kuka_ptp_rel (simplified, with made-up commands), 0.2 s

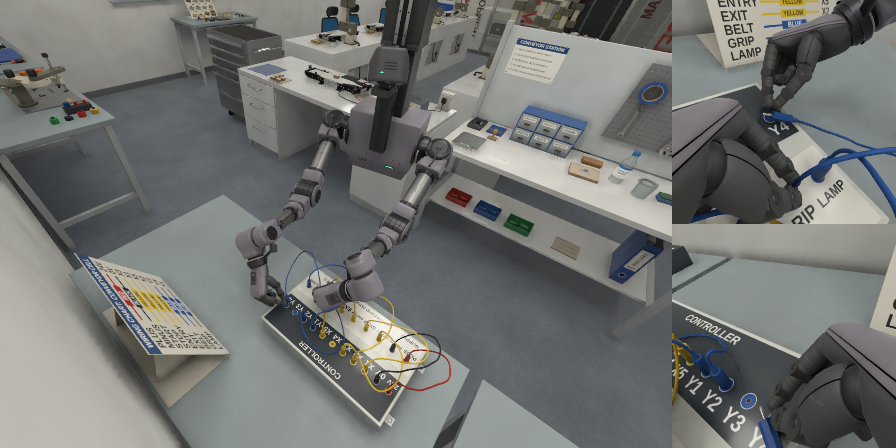R joints 59 -7 46 32 -74 15, 726 -46 76, -23 65 -73, 97 14 -18, 0, tips 13 42 123, 21 51 125, 5 44 68, -12 41 60, -27 39 54. L joints 55 -7 58 41 -98 -1, 636 42 87, -50 -46 -74, -80 57 18, 0, tips 15 -37 125, 21 -52 126, 5 -45 63, -12 -43 56, -28 -39 51. Torso joints 338. Base. Camera 1154 305 936, -67 -29 -68, -45 89 6

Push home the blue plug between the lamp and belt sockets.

L: PTP_REL {A1 0.11, A2 0.00, A3 0.34, A4 0.05, A5 -0.34, A6 0.30}
L: SET_thumb({thumb_x -1.1, thumb_y 6.4, thumb_z 2.1})
L: SET_index({index_x 0.0, index_y -6.8, index_z 3.0})
L: SET_middle({middle_x 0.0, middle_y 1.1, middle_z 2.0})
L: SET_ring({ring_x -0.1, ring_y 1.0, ring_z 2.1})
L: SET_little({little_x -0.2, little_y 0.1, little_z 2.1})
